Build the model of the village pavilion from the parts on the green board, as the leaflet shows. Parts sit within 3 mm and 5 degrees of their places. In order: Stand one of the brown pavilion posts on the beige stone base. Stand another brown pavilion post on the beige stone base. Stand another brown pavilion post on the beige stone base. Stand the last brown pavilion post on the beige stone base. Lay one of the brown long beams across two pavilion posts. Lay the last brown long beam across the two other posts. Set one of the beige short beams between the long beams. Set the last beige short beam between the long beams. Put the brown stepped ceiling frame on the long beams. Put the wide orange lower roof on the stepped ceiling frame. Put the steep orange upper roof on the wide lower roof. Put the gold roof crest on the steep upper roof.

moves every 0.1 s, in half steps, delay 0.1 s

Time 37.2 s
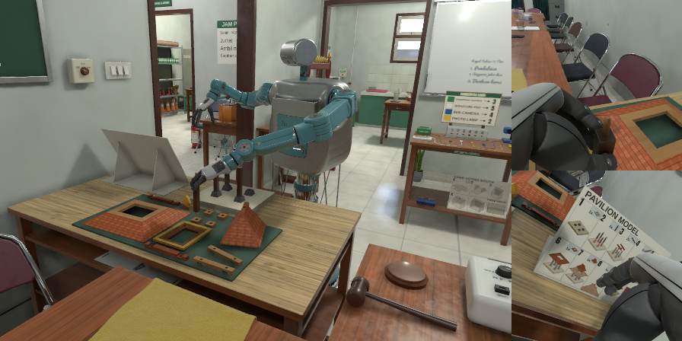C517 R437581709500600500425500434096t515488623i521606624m504606625e496557780 L451610545438571534549501587015t515469624i522439625m504438625e562557558

L514492585501514499500
L514492594501516499500
L514492591501516499500
L513492573500512500500e506500497
L510494551501508501500
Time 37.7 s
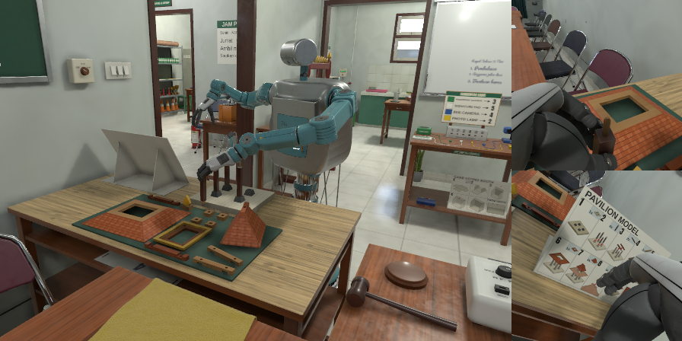C517 R437581709500600500425500434096t515488623i521606624m504606625e496557780 L454607568443571542559500580015t515469624i522439625m504438625e566558556

L503498527
L501502510501502499500
Lt501496500
hold
B500500501
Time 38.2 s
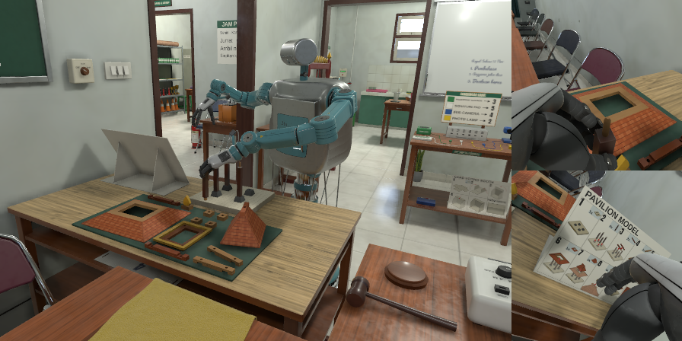C517 R437581709500600500425500434096t515488623i521606624m504606625e496557780 L455607573444571543561500579015t515469624i522439625m504438625e567558556

B498499508
B494496520
B491493534
B488490547
B485488558
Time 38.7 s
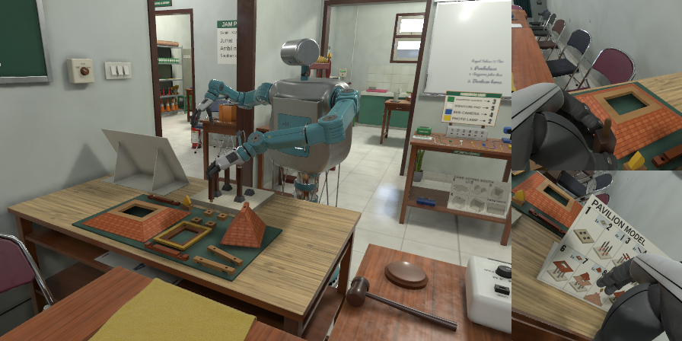C517 R436581702500600500430500428096t515488623i521606624m504606625e491557778 L464607567441571539555500583015t515469625i522439625m504438625e574558558

B483487566
B482486570
B482485571
B483485569
B484486565
